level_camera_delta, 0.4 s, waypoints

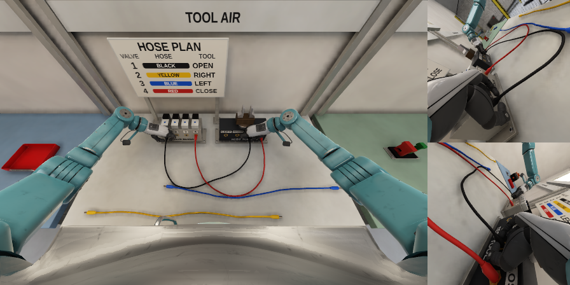R 176 585 431, -12 94 31, -99 -11 -4, 6, tips 21 33 104, 18 63 106, 6 45 62. L -232 586 415, 10 98 15, -99 11 -5, 9, tips 18 -30 107, 18 -64 108, 7 -44 74. Base. Head 0 56. Camera 635, 0 82 57, 100 0 0

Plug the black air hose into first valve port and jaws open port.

R500498493499505501501t500500500i500499500m500499501 L499498509519503500499t500501499i500501500m500500500
